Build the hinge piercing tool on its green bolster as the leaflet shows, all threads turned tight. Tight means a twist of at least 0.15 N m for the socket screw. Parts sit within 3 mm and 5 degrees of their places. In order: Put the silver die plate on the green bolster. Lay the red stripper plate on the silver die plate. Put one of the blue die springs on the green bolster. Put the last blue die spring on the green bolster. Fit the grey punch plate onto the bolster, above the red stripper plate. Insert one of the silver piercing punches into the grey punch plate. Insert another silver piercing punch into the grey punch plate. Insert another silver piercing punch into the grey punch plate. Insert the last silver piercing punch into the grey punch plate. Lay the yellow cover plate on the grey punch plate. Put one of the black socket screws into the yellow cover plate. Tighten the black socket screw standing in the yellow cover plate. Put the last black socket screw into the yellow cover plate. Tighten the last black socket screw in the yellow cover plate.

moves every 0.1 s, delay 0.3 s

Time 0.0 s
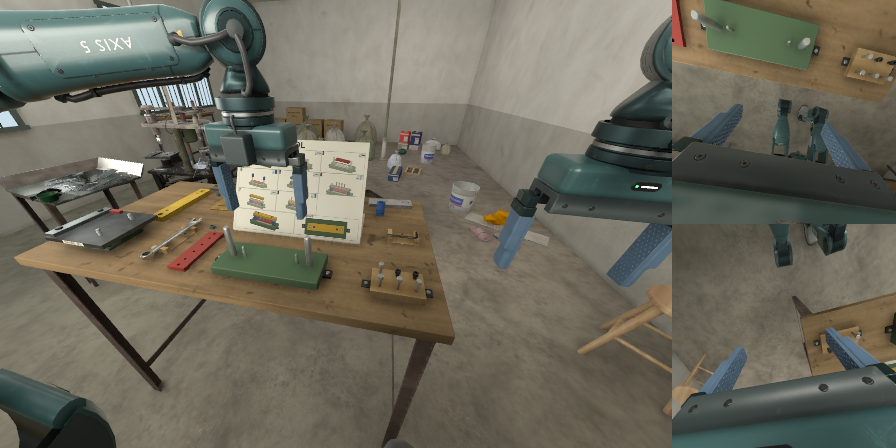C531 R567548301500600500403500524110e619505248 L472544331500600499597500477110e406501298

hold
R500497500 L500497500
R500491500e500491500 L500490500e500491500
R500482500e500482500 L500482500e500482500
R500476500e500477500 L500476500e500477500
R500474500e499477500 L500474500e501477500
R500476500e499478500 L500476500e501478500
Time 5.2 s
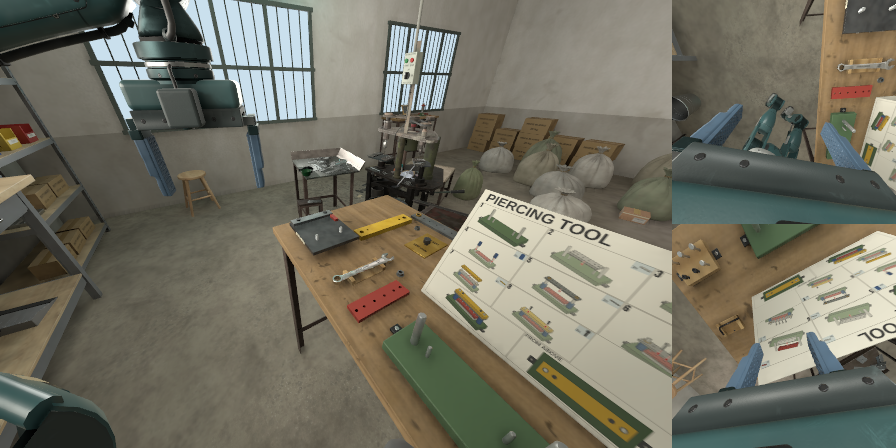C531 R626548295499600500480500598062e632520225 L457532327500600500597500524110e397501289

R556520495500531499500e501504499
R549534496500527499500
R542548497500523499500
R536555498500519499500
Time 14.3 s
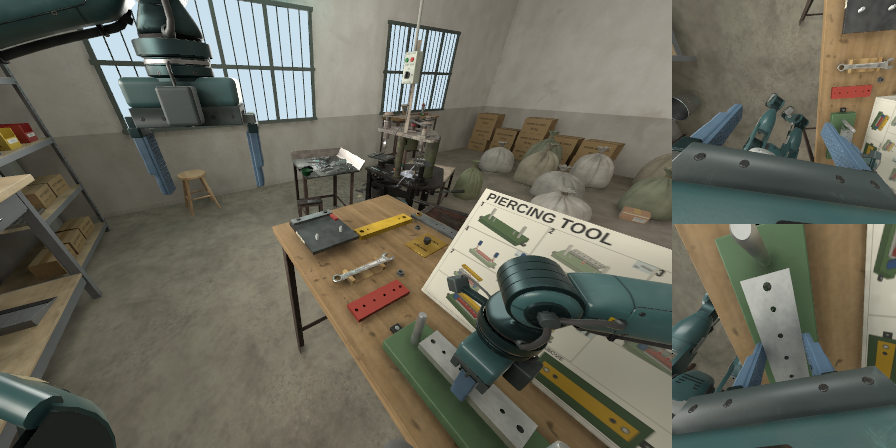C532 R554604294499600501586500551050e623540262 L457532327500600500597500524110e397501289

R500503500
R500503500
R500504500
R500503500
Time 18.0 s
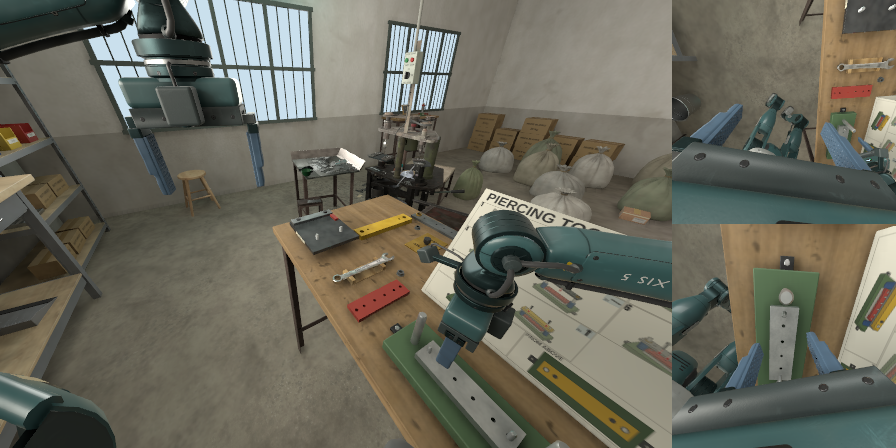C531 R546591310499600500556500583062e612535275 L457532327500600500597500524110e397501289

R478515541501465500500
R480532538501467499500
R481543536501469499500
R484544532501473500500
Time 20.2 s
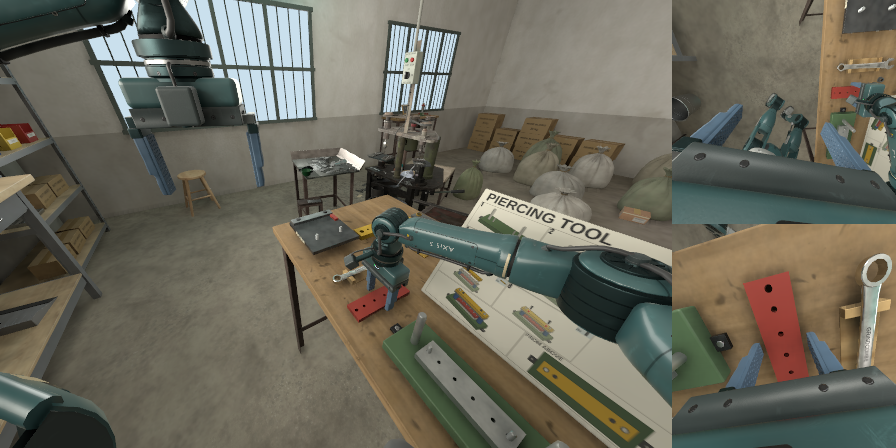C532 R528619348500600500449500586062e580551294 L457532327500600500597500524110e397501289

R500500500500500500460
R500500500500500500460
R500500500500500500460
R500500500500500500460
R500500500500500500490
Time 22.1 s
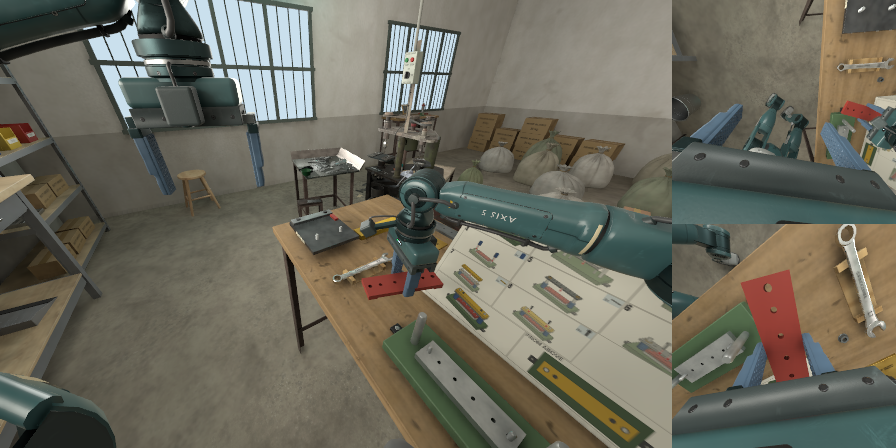C532 R538590335500600500489500599049e598535286 L457532327500600500597500524110e397501289

R519498473500525500500e524495480
R521498472500526500500e525494477
R521498472500527500500
R521499472500527500500
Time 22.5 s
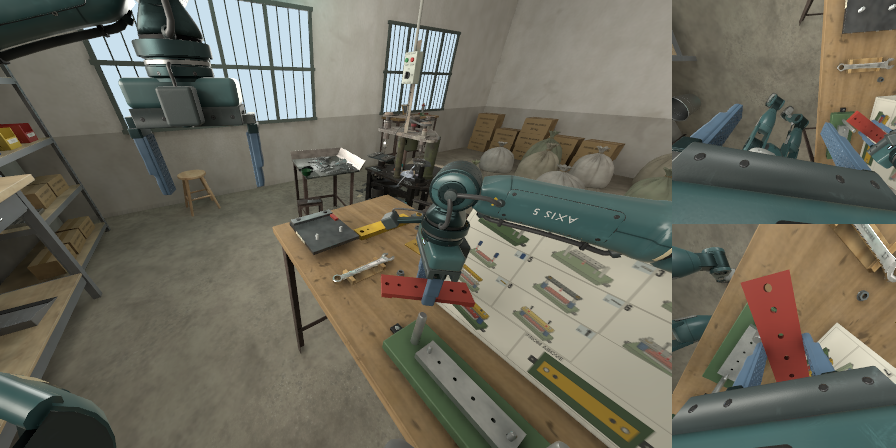C532 R547587323500600500528500596049e608534279 L457532327500600500597500524110e397501289

R521499472500527500500
R520501473500526500500
R519506474499524500500
R516516478499520500500
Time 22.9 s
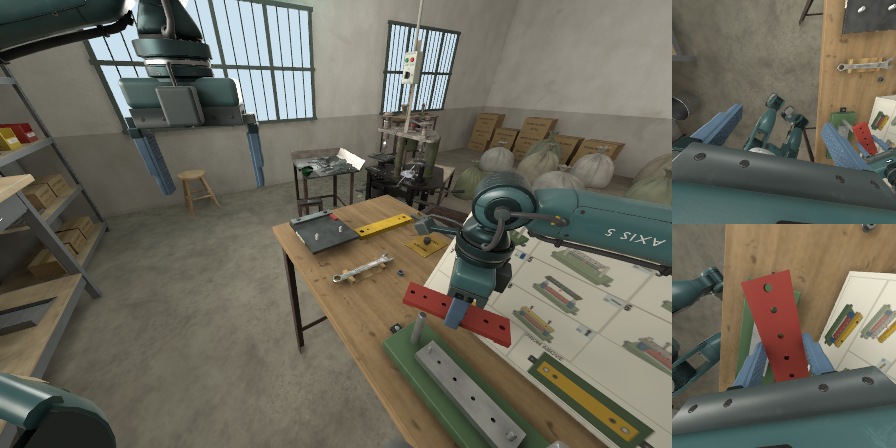C532 R556587311500600501564500577049e618533268 L457532327500600500597500524110e397501289

R511527485500515500500
R506529491500509500500
R503523495500504500500
R501513498
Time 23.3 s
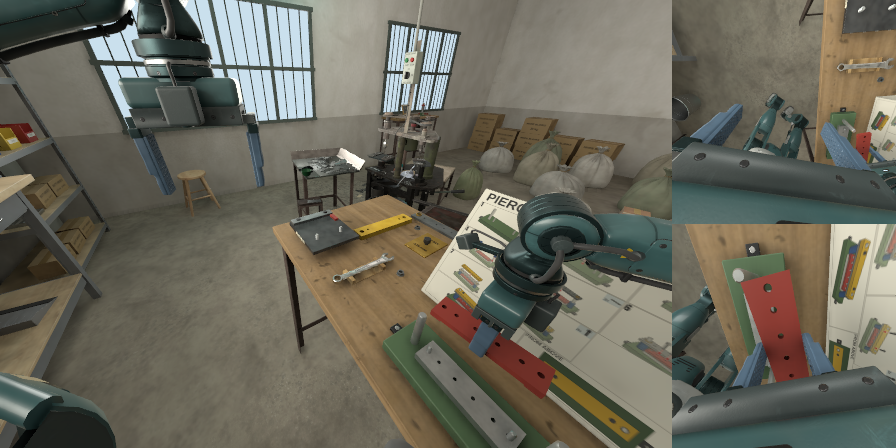C531 R563594302500600500584500555049e625537259 L457532327500600500597500524110e397501289

hold
hold
hold
R500498500
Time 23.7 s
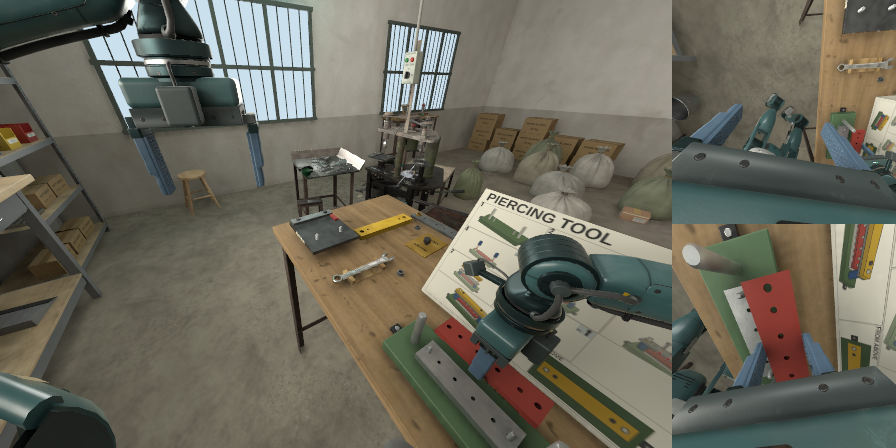C532 R564601300500600500586500552049e626540257 L457532327500600500597500524110e397501289

hold
hold
R500498500
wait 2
R495499497500501500500
R488500493
R482501489
R480501488e492497512
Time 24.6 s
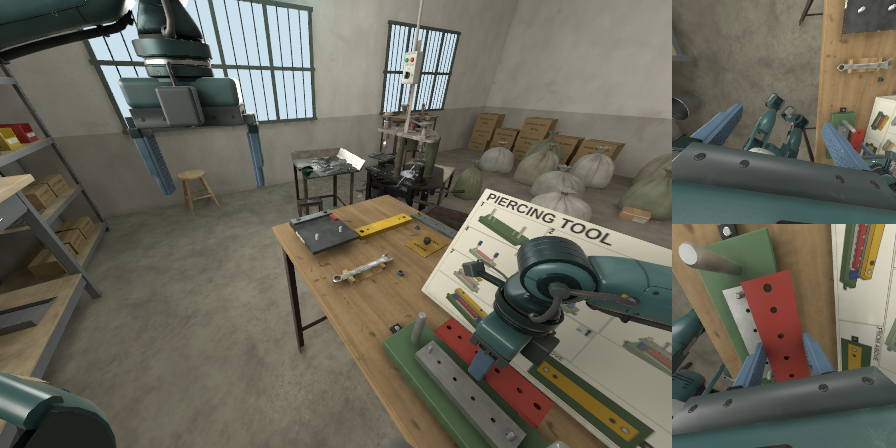C532 R564601300500600500586500551049e625540258 L457532327500600500597500524110e397501289

R484502490e493497510
R489503494
R495502497
hold
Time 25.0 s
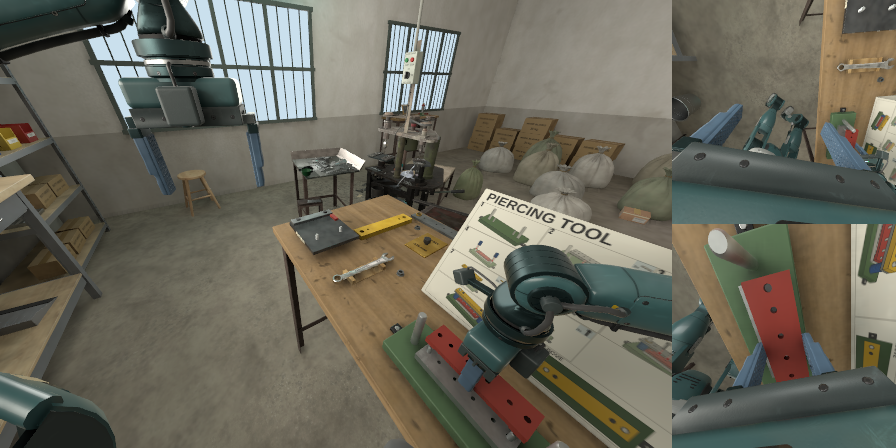C532 R556602296500600500586500551049e623540262 L457532327500600500597500524110e397501289

hold
hold
R500500500
R500503500
R500505500
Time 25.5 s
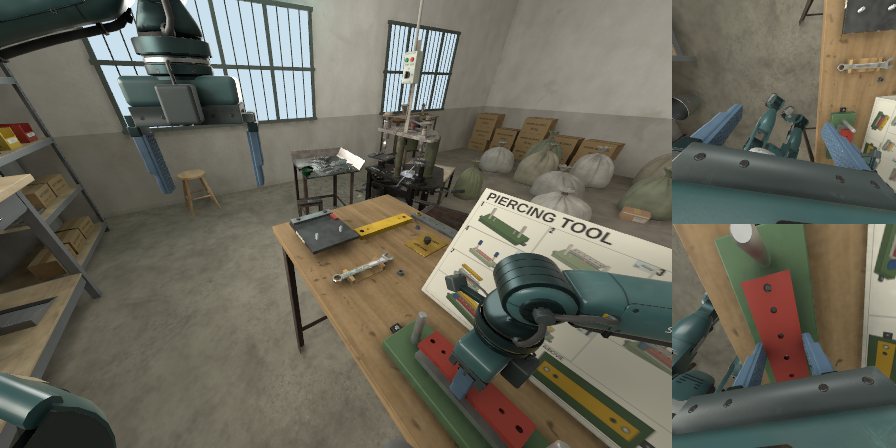C532 R554603295499600500586500551049e622540263 L457531327500600500597500524110e397500289

R500504500
R500504500
R500504500
R500504500
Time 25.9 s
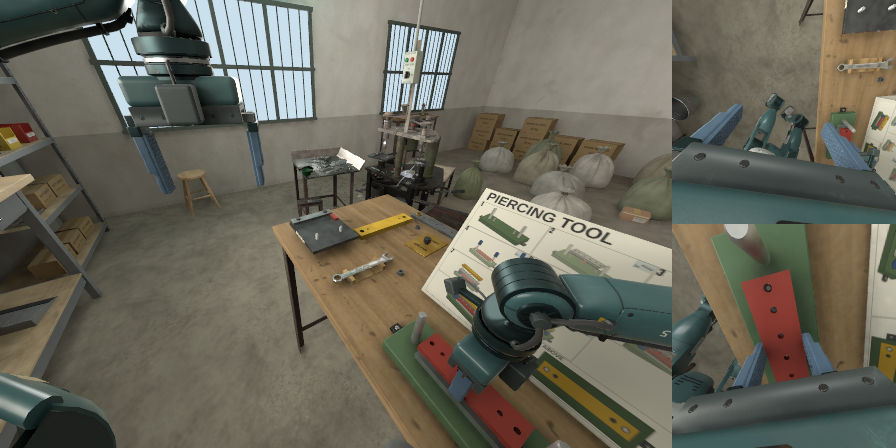C532 R554606295499600500586500551049e622541263 L457531327500600500597500524110e397500289

R500504500
R500504500
R500503500
hold
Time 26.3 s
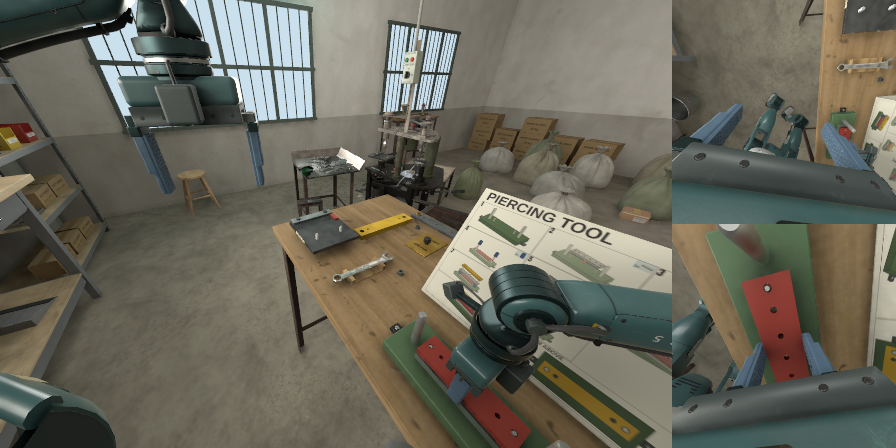C532 R554609295499600500586500551050e622542263 L457531327500600500597500524110e397500289

R500503500
hold
R500498500
hold
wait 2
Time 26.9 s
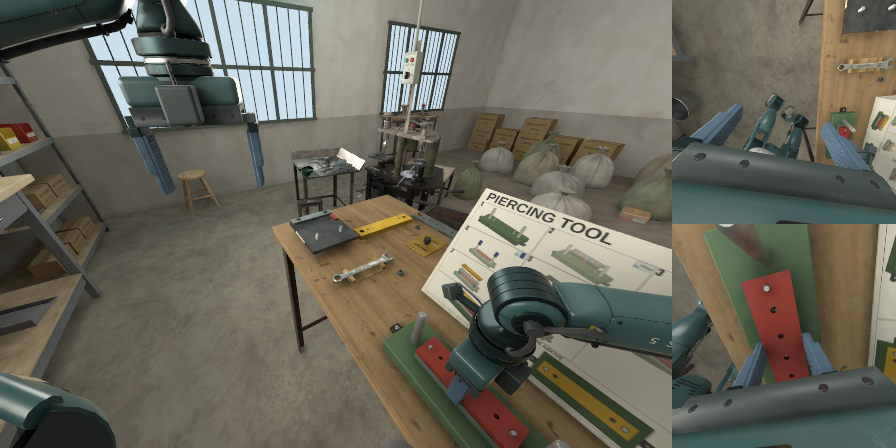C531 R554609295500600500586500551049e622543263 L457531327500600500597500524110e397500289

hold
hold
R500500500500500500510
R500500500500500500508
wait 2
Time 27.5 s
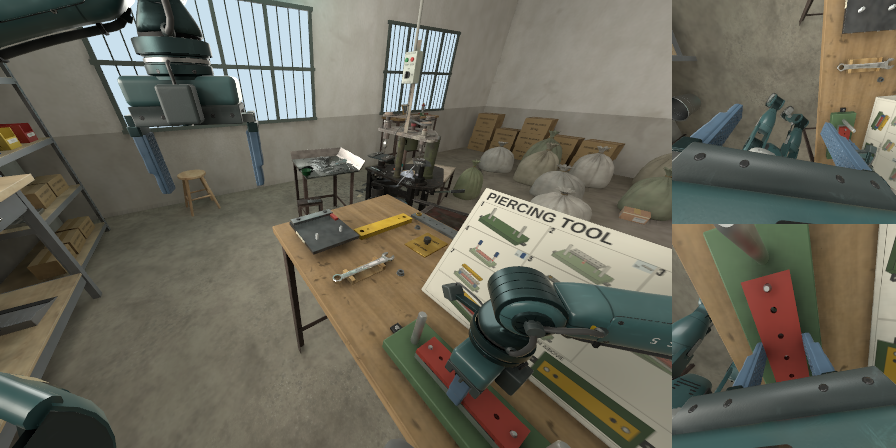C531 R554609295499600501586500551059e622543263 L457531327500600500597500524110e397500289

hold
R500494500
R500485499
R506475499500503500500
R515469498500507500500
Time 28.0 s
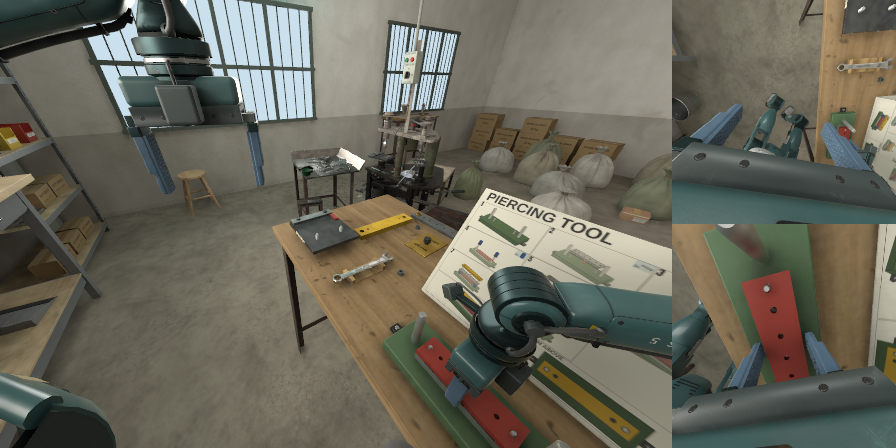C531 R554608295499600500586500551057e622542263 L457531327500600500597500524110e397500289

R528467497500513500500
R540467496500519500500
R548466495499524500500
R552466495499525500500
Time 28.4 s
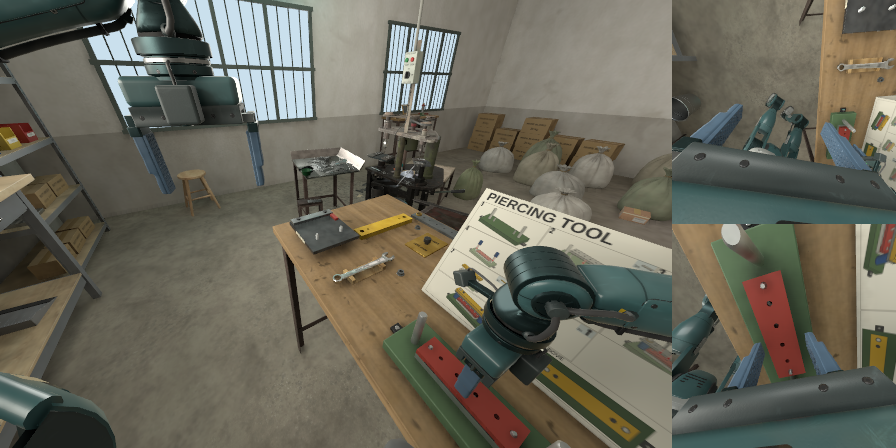C532 R561595294500600501591500542057e626537256 L457531327500600500597500524110e397500289

R553466495500525499500
R553465495500525499500
R553465495500526500500e505497467
R553465495500526500500e503496472
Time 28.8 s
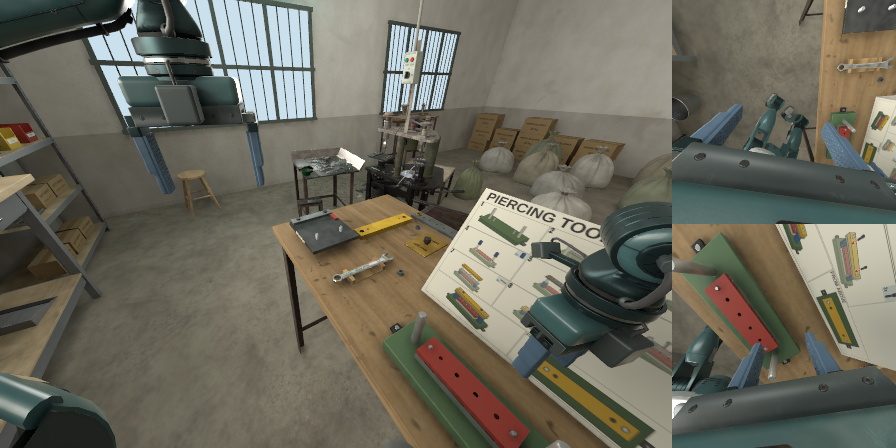C531 R582581292500600501600500507057e633535237 L457531327500600500597500524110e397501289

R553465495499525500500
R552465495499525500500
R548469496500523499500
R541474497500520499500e499493495
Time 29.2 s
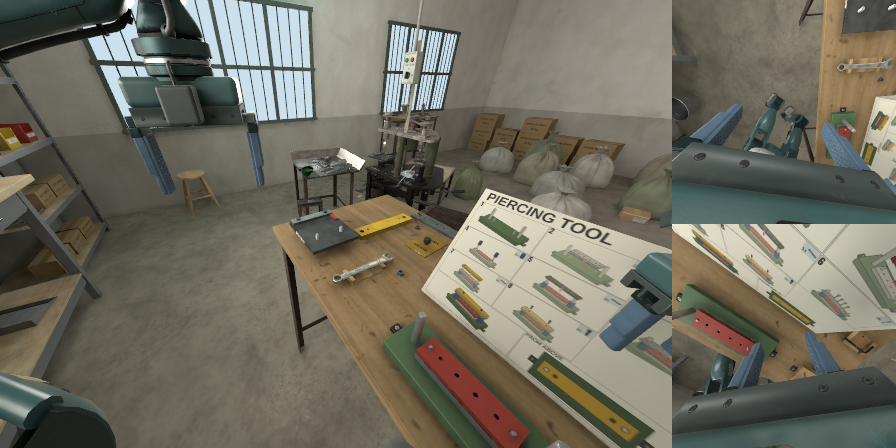C531 R605566290499600500595501469057e635535225 L457532327500600500597500524110e397501289

R537477497499518499500e498486495
R543479497500520499500e497482493
R553482496500525499500e497482494
R558492495500528500500e498489496
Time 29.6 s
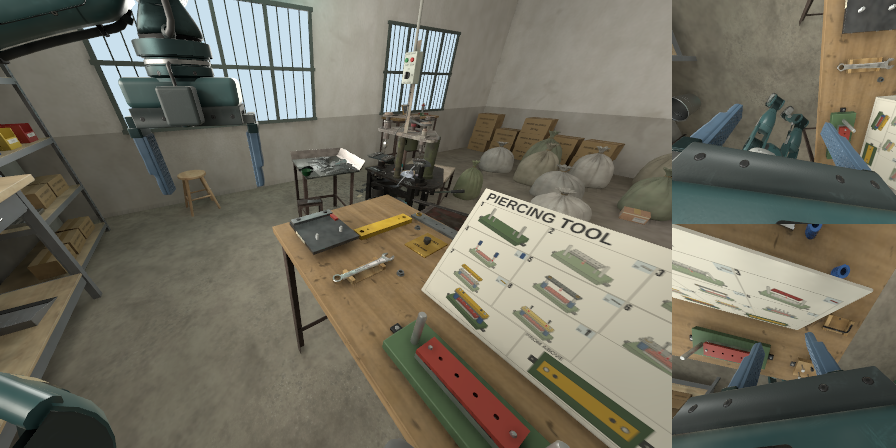C531 R622555289499600500583501444057e634531221 L457531327500600500597500524110e397501289

R557505496500527500500e499496499
R550524497500524499500
R540540498500519499500
R531553499500515499500
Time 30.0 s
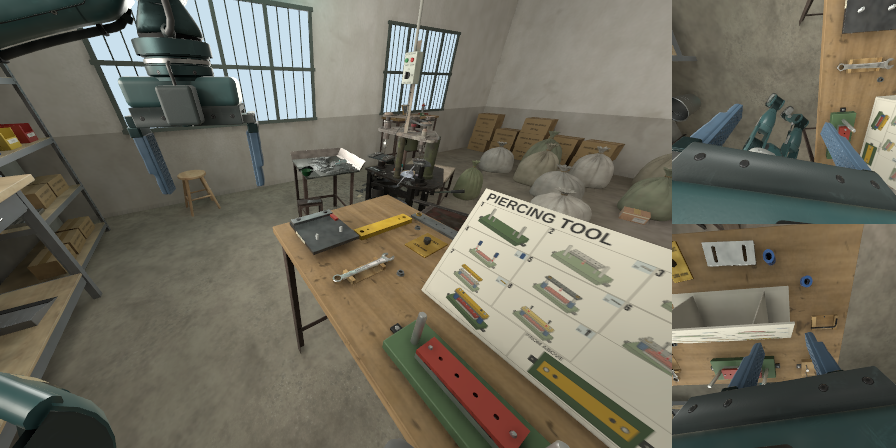C531 R647550286499600500553501415057e633527219 L457532327500600500597500524110e397501289

R524559499500512499500
R519561499500509500500
R517561499500508500500
R514558499500507499500
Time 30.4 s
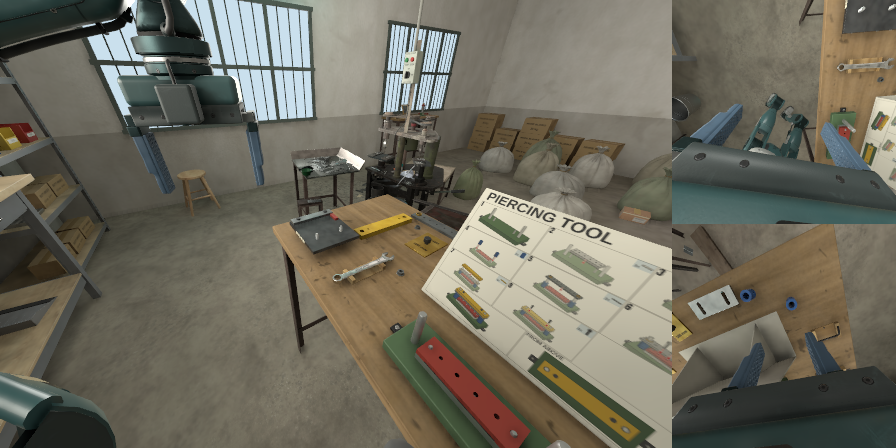C531 R661570285500600500531500405057e634533217 L457531327500600500597500524110e397500289

R512551500501506499500
R509538500501504500500
R506525500500502500500
R503513500500501500500
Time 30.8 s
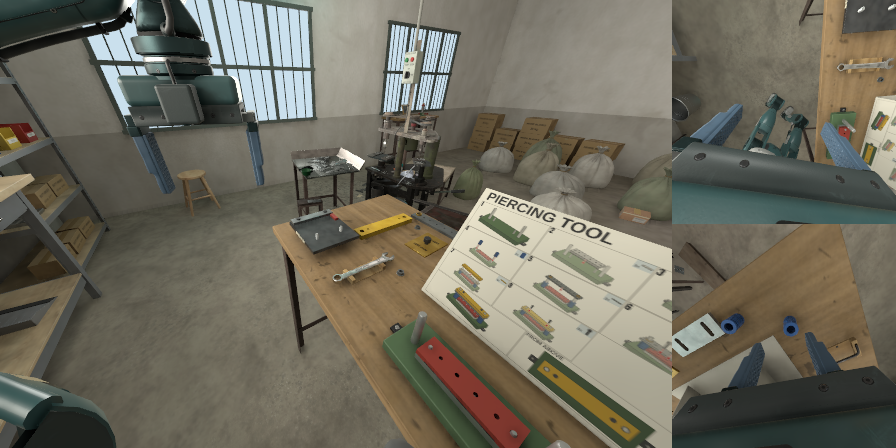C531 R667593285500600499522499402057e635538217 L457531327500600500597500524110e397500289

R501505500
hold
hold
hold
